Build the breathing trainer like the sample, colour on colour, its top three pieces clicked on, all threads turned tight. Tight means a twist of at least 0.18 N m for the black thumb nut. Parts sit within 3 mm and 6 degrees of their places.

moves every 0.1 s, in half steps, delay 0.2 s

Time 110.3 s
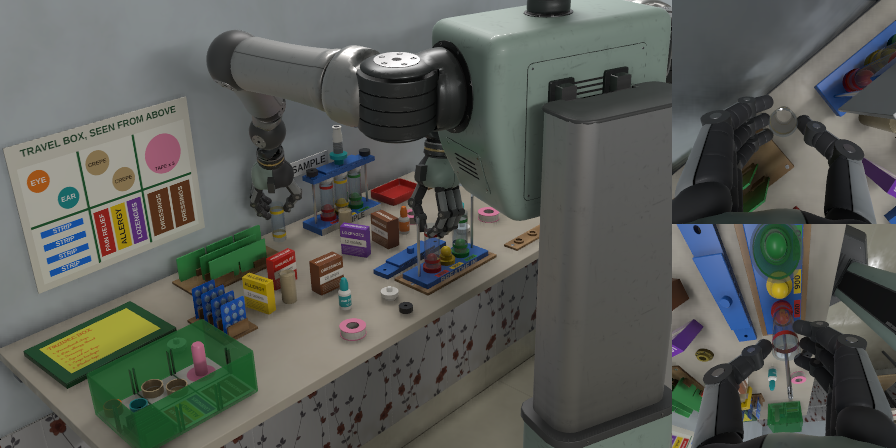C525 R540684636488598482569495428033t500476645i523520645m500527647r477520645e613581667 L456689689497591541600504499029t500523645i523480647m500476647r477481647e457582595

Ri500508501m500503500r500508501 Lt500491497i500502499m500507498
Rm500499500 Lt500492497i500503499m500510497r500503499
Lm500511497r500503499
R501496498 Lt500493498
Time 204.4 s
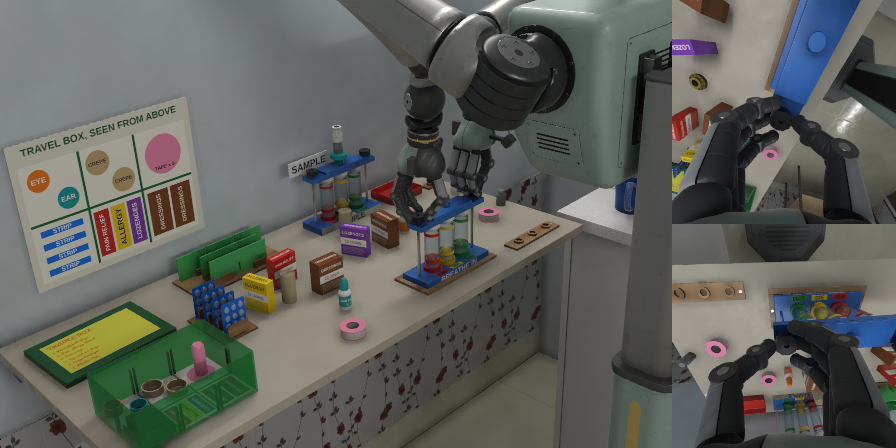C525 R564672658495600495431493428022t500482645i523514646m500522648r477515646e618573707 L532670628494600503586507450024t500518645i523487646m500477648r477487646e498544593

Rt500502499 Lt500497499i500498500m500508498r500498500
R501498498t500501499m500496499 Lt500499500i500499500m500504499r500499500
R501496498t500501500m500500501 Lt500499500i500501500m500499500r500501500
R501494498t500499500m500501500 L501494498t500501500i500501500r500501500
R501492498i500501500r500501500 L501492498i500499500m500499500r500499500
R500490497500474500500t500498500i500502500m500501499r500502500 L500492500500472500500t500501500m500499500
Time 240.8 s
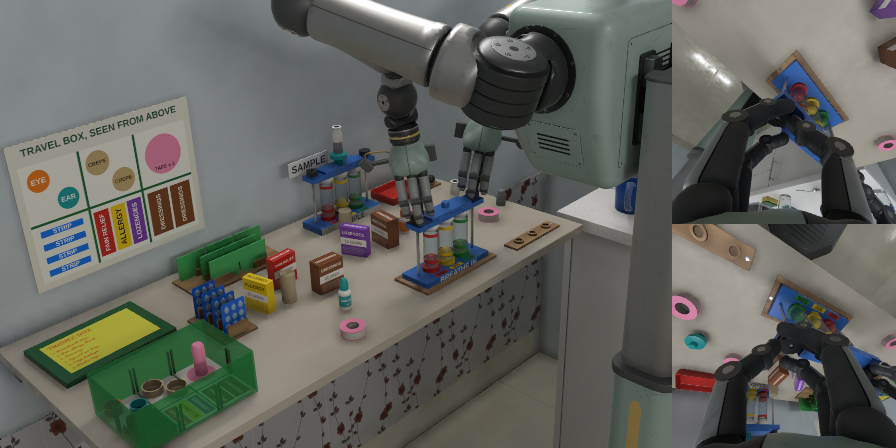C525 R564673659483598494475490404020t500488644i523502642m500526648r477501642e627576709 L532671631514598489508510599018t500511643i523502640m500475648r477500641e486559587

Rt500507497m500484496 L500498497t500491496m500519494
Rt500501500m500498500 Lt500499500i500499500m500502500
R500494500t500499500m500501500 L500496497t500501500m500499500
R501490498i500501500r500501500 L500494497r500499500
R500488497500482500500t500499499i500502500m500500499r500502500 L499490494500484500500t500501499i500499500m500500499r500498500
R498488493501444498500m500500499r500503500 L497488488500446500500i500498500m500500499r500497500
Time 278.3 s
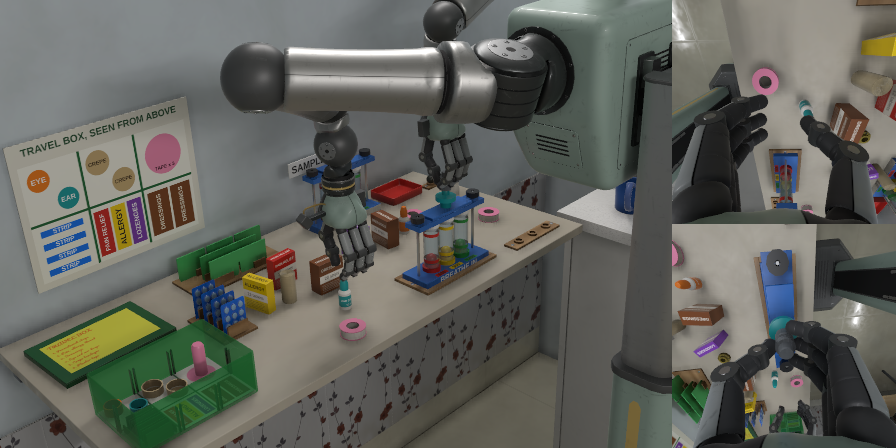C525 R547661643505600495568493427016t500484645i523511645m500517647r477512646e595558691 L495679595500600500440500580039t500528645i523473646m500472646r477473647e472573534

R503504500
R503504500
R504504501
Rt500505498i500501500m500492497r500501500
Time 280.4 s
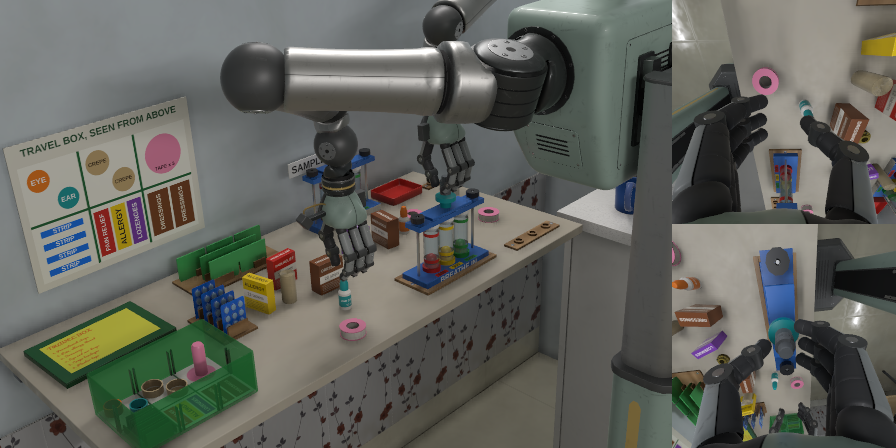C525 R547662643505600495568493427033t500475645i523523646m500525647r477523646e594559691 L495679595500600500440500580039t500528645i523473646m500472646r477473647e472573534

R505446506
R507418520
R512424548
R518468585e557480527
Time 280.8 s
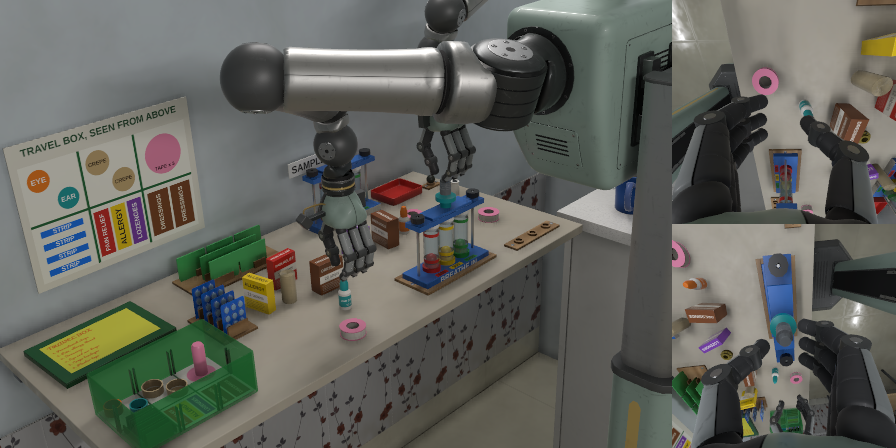C525 R547650645504600495568493427033t500474645i523524646m500525647r477525646e599552692 L494679595500600500440500580039t500528645i523473646m500472646r477473647e472573534

R522512610e557504534
R522540615e549522535
R520554611e539532531
R520556609500500500500e533534526
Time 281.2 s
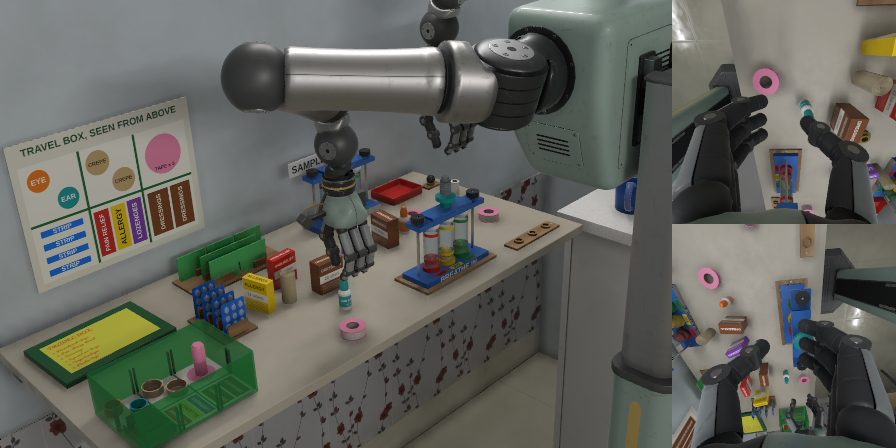C525 R551650666505600494568493427034t500474645i523524646m500525647r477525646e611552698 L495679595500600500440500580039t500528645i523473646m500472646r477473647e472573534

R521554607e528534523
R521556607e525532520
R521556607
R520556609
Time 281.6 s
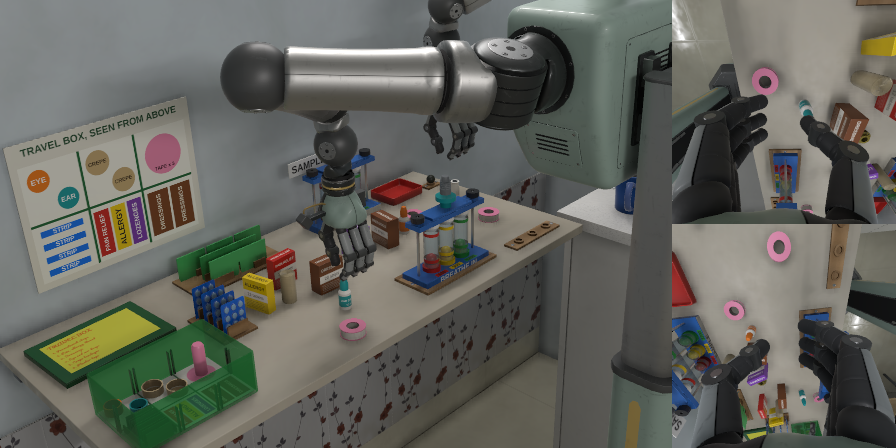C525 R555663690505600494568492427034t500474645i523524646m500525647r477525646e619559704 L495679595500600500440500580039t500528645i523473646m500472646r477473647e472573534

R519556610
R518554607e502550511
R520554606e502558511
R521556607e494560508
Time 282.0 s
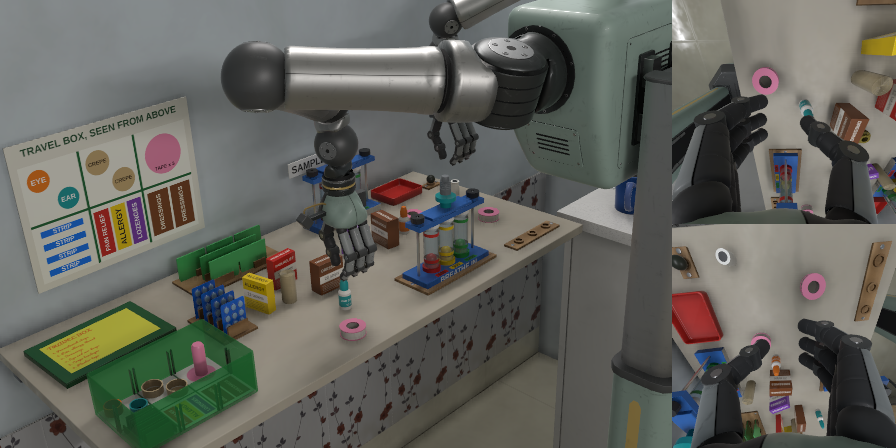C525 R560676715505600494568492427034t500474645i523524646m500525647r477525646e621568707 L495679595500600500440500580039t500528645i523473646m500472646r477473647e472573534

R519554600e479558502
R516556586e469564495
R511556563e467562491 Le498502503
R506550532503500502500
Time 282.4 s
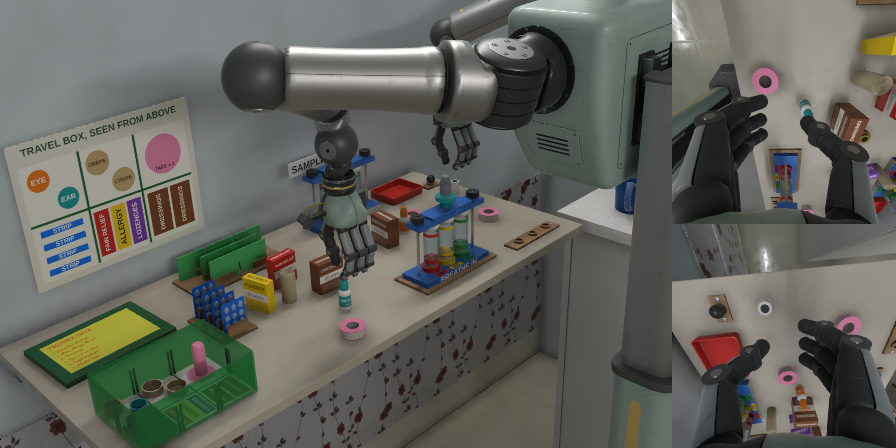C525 R564689737505600494568492427034t500474645i523524646m500525647r477525646e617581707 L495679595500600500440500580039t500528645i523473646m500472646r477473647e472574533

R502536511503500502500
hold
hold
R501498496
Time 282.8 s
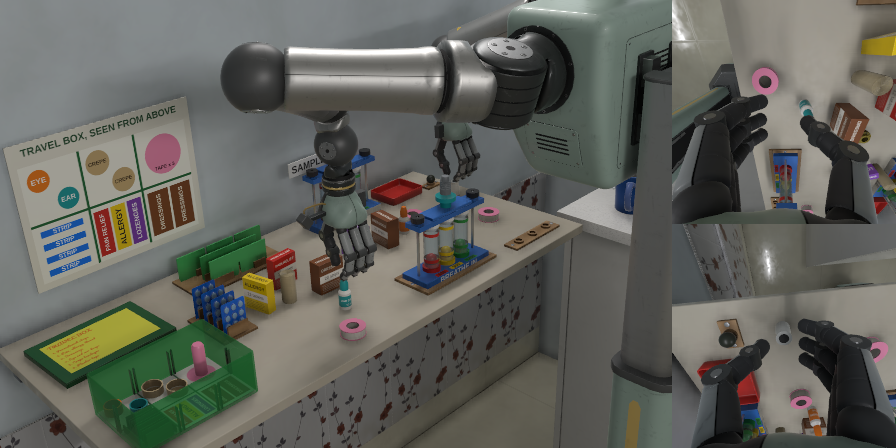C525 R565697742505600495568493427034t500474645i523524646m500525647r477525646e615588706 L495679595500600500440500580039t500528645i523473646m500472646r477473647e472573533

hold
hold
hold
hold
R502504497
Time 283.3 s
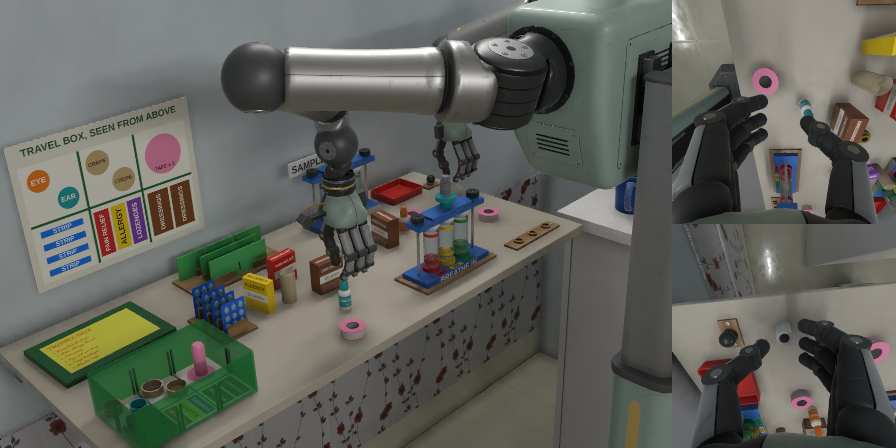C525 R564697742505600495568493427034t500474645i523524646m500525647r477525646e615588706 L495679595500600500440500580039t500528645i523473646m500472646r477473647e472573533

R502510497
R502520497
R503528500
R503530500
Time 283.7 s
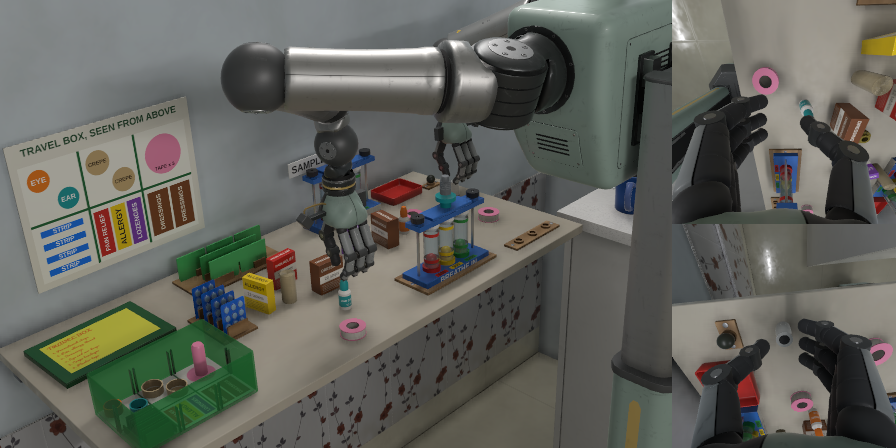C525 R564700741505600495568493427034t500474645i523524646m500525647r477525646e614590706 L495679595500600500440500580039t500528645i523473646m500472646r477473647e472573533

R501526498
R501518498
R502514497
R504506498
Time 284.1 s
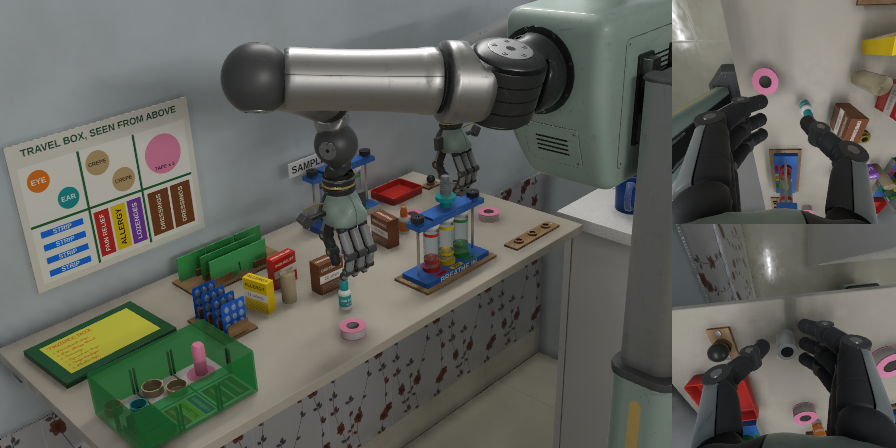C525 R564706742505600495568493427034t500474645i523524646m500525647r477525646e612594704 L495679595500600500440500580039t500528645i523473646m500472646r477473647e472573533

hold
hold
hold
Rt500504499i500497500m500496499r500497500
Rt500508499i500494500m500492499r500493500
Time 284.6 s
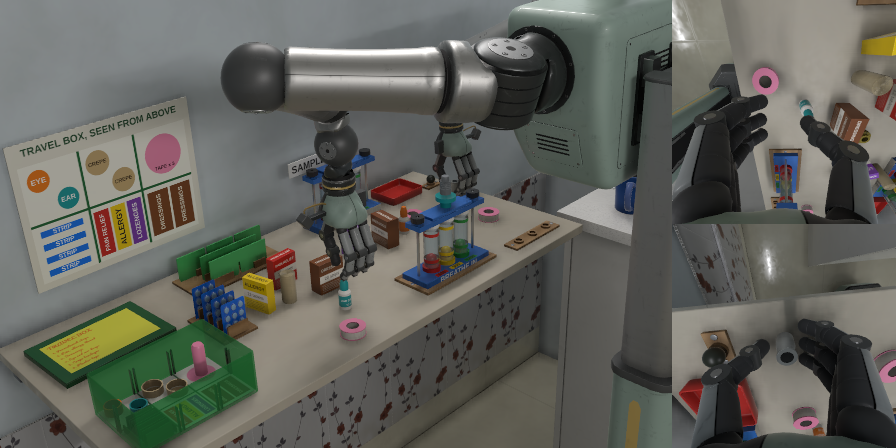C525 R564707742505600495568493427033t500474645i523524646m500525647r477525646e612595704 L495679595500600500440500580039t500528645i523473646m500472646r477473647e472573533

Rt500511500i500491500m500489500r500490500
Rt500501500i500500501m500499500r500499500
Rt500506498i500497499m500497499r500497499
Rt500511495i500495498m500494498r500495498
Rt500518493i500490497m500490497r500491497
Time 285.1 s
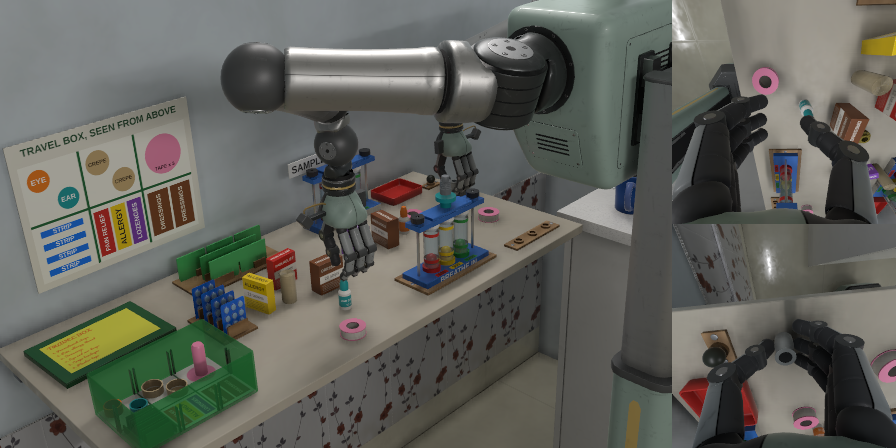C525 R564707742505600495568493427021t500480645i523519647m500519646r477518646e612595704 L495679595500600500440500580039t500528645i523473646m500472646r477473647e472573533

Rt500515494
Rt500512496m500488496
Rm500484495r500497500
R502486494
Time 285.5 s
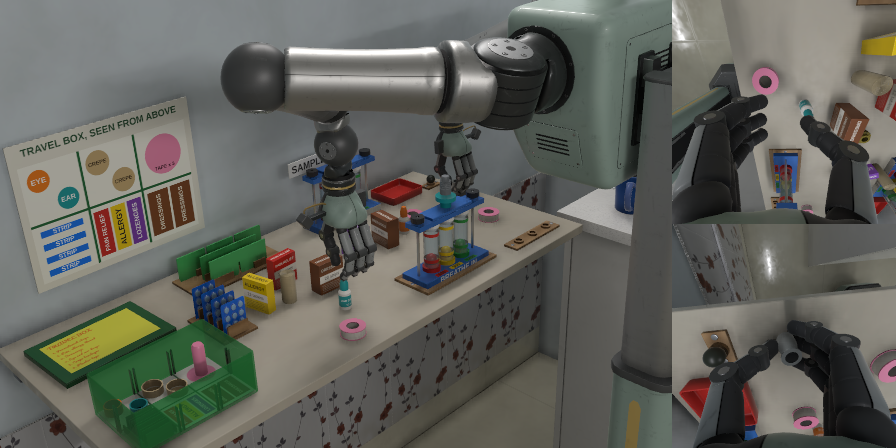C525 R564707742505600495568493427017t500487643i523510644m500521647r477510644e612595704 L495679595500600500440500580039t500528645i523473646m500472646r477473647e472573533

R501462488i500499500m500483495
R498438469r500499500
R494422436
R491420410i500499500m500482494r500499500
